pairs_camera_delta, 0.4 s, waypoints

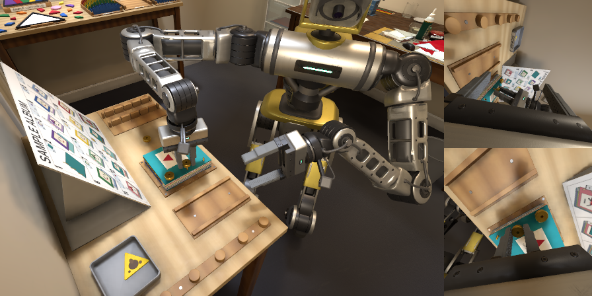R -96 37 693, -3 71 70, -93 23 -28, 24. L 66 53 576, -92 38 -2, -21 -55 -81, 110. Base. Camera 582, 4 -71 -70

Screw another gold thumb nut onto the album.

R: position x=+0 y=+7 z=+8 rotation rx=-0.1 ry=+0.0 rz=+0.0 grip=-24 | L: position x=+0 y=+1 z=+0 | base forward=+0 left=+0 turn_left=+0.0
